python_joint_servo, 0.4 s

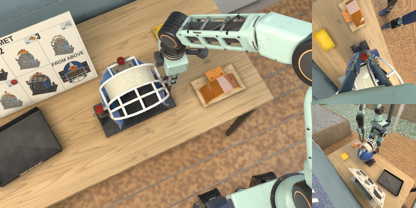R joints -1 37 31 99 -23 50 -46, 495 204 1001, 0 0 -100, -100 4 0, 24. Torso joints 434. Base. Camera 115 367 1976, 30 -9 -95, -29 -96 0
arm.servo_j([-0.013, 0.639, 0.535, 1.735, -0.405, 0.874, -0.805])
arm.gripper.move(0.024)
torso.move(0.434)
base.move(0.000, 0.000, 0.000)

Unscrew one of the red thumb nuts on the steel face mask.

arm.servo_j([0.144, 0.713, 0.768, 1.732, -0.594, 0.940, -1.604])
arm.gripper.move(0.000)
